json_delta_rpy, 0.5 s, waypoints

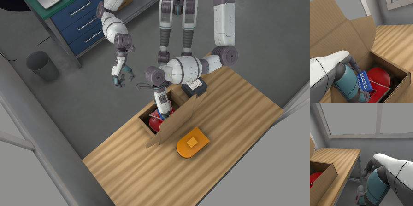R 578 -263 125, 39 42 -82, 73 -68 0, 17, tips 24 32 134, 25 84 136, 9 54 93. L 745 -33 127, 1 0 -100, -85 -53 -1, 43, tips 21 -13 153, 21 -98 155, 9 -55 80. Base. Camera 1172 32 1287, -38 -9 -92, -11 99 -5

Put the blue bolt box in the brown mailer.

{"right": {"position": {"x": 0.2, "y": 0.3, "z": 0.1}, "middle": {"middle_x": 0.0, "middle_y": -0.3, "middle_z": -0.2}}, "left": {"position": {"x": 7.3, "y": -0.2, "z": -35.5}, "rotation": {"roll": -0.3, "pitch": -0.2, "yaw": 0.3}, "grip": 0.23, "thumb": {"thumb_x": 0.4, "thumb_y": -8.0, "thumb_z": -0.2}, "index": {"index_x": 1.5, "index_y": 7.4, "index_z": -0.1}, "middle": {"middle_x": 0.0, "middle_y": 0.0, "middle_z": -0.1}}, "base": {"forward": -0.1, "left": -0.1, "turn_left": 0.0}}
